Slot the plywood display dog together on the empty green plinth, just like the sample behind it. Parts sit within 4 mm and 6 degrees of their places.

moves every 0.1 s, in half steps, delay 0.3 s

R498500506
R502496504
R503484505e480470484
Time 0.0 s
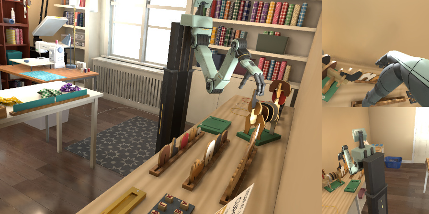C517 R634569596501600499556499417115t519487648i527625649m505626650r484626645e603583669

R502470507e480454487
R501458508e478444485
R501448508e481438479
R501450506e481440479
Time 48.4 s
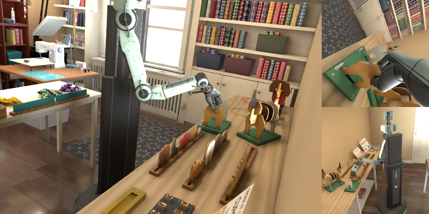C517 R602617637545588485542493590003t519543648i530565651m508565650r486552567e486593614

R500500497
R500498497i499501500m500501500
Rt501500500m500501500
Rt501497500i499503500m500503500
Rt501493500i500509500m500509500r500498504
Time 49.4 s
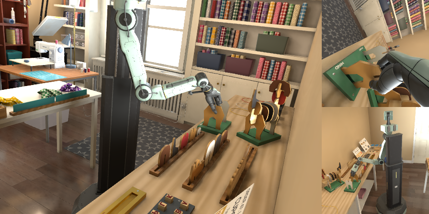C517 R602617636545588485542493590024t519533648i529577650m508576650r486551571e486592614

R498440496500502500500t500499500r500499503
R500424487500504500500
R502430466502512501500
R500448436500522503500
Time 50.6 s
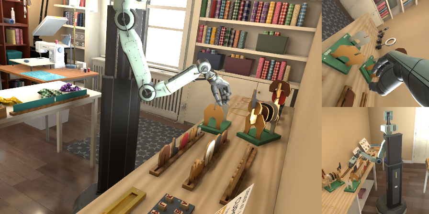C517 R602594604534590472573494568030t519532648i531581650m508580650r487549579e493589606

R502494399500534503500
R502498399500534503500
R502502399500534503500
R502504399502534501500
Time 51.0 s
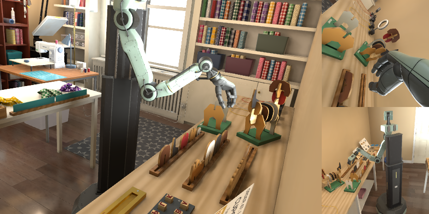C517 R602592581523591467588495547030t519532648i531581650m508580650r487549579e497587600

R501510400502534501500
R502512402502534501500
R502518402502534501500
R502520399502534501500
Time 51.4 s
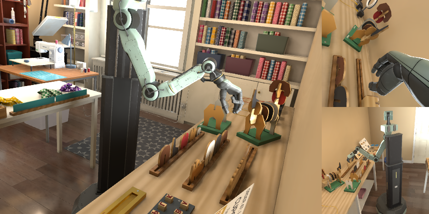C517 R602592558512593464597496522030t519532648i531581650m508580650r487549579e500585594

R501524400502534501500
R502526402503532500500
R504530403503532500500
R502530402502534501500
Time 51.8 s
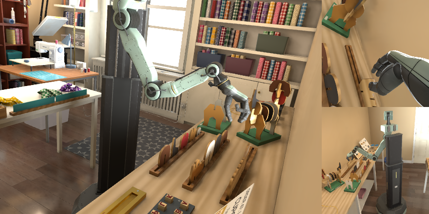C517 R602596536501594465600497496030t519532648i531581650m508580650r487549579e504581587

R501530403502534501500
R502530404503532500500
R502538412501528498500
R501554429500522500500
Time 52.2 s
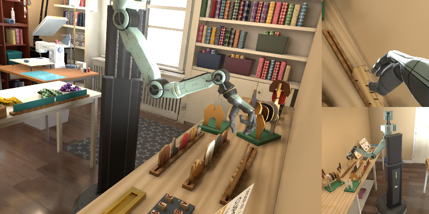C517 R602603514491595469596499471030t519532648i531581650m508580650r487549579e509575578

R501558454500516500500
R502550481
R503534497
hold
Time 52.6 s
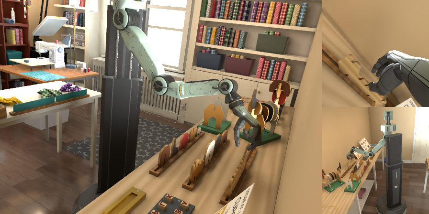C517 R602613497484595473588501452030t519532648i531581650m508580650r487549579e513568571

R499504502498500499500
hold
hold
R503518500t500503501i500496500m501496500
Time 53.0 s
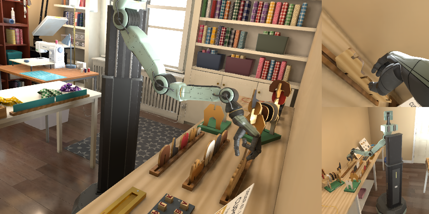C517 R602619495485595473587500450030t519532648i531581650m508580650r487549579e512568571

R501540498t500504501i500495500m501494500
R500552497t500504500i500495500
R500554497t500506500i500495500m500494500
R500548500t500506500i500495500m500494500
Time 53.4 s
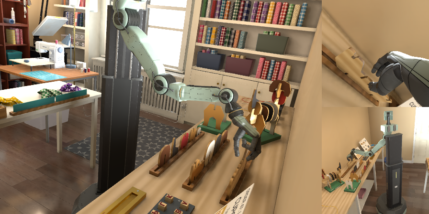C517 R602622495485595473587500450027t519533649i531579650m508578650r487549579e512568571

R499540502i500495500m500494500
R499522502t500505500i500494500m500494500
Rt500505500i500494500m500494500
Rt500506500i500494500m500494500
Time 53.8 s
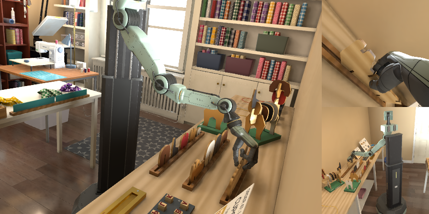C517 R602633495484595473587500450013t520539649i531573650m509571650r487549579e513567571

R500500500t500501500i500494500m499499499
Rt500508498i499497499m499495498
Rt502519493i498493497m499490495r500500498
Rt503530488i497489494m499486493r500500496
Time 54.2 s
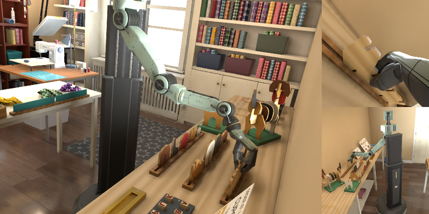C517 R602634495485595473587500450006t520542650i531567651m509566652r487549579e513567571

Rt504531487i497486494m499485492
Rt503531487m498484491r500500497
Rr500500497
R500496500m497484492r500500497
